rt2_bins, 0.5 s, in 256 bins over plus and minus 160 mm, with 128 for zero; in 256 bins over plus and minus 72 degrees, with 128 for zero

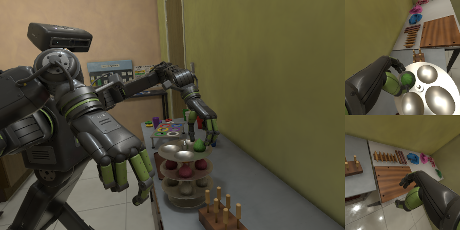R 422 -363 271, 0 1 -100, 94 -34 0, 43, tips 15 17 125, 24 76 125, 6 76 125, -10 40 66, -22 39 59. L 503 8 215, -10 -18 -98, -87 50 0, 43, tips 15 -18 124, 24 -76 125, 6 -76 125, -10 -40 66, -22 -39 59. Base. Camera 582 -655 479, -23 94 -25, 97 23 -7

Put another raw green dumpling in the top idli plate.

0 128 128 128 128 128 128 139 128 128 128 128 128 128 128 128 128 128 128 128 128 128 128 128 189 127 132 125 113 121 128 131 128 128 124 128 128 126 128 128 128 128 128 128 128 128 128 128
